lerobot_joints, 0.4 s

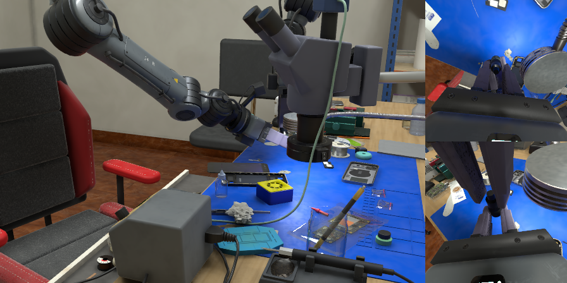R joints 33 18 -100 79 16 -8 -137, 380 135 824, 42 79 -45, 88 -47 0, 22. L joints 69 31 -106 100 -65 -22 13, 383 140 872, 0 0 -100, 60 -80 0, 28. Torso joints 550. Base. Camera 946 -873 1160, -59 76 -29, 79 62 2
{"right_j1.pos": 32.8, "right_j2.pos": 18.3, "right_j3.pos": -99.9, "right_j4.pos": 78.6, "right_j5.pos": 15.6, "right_j6.pos": -8.2, "right_j7.pos": -137.0, "right_grip.pos": 24, "left_j1.pos": 68.7, "left_j2.pos": 31.1, "left_j3.pos": -106.4, "left_j4.pos": 99.8, "left_j5.pos": -65.3, "left_j6.pos": -22.3, "left_j7.pos": 13.4, "left_grip.pos": 30, "t1.pos": 549.9, "forward.pos": 0.0, "left.pos": 0.0, "turn_left.pos": 0.0}

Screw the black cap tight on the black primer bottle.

{"right_j1.pos": 32.7, "right_j2.pos": 18.1, "right_j3.pos": -99.9, "right_j4.pos": 78.3, "right_j5.pos": 15.6, "right_j6.pos": -8.1, "right_j7.pos": -137.0, "right_grip.pos": 0, "left_j1.pos": 63.0, "left_j2.pos": 31.6, "left_j3.pos": -100.2, "left_j4.pos": 97.5, "left_j5.pos": -67.9, "left_j6.pos": -25.7, "left_j7.pos": 56.8, "left_grip.pos": 30, "t1.pos": 551.0, "forward.pos": -0.2, "left.pos": 0.1, "turn_left.pos": 0.0}
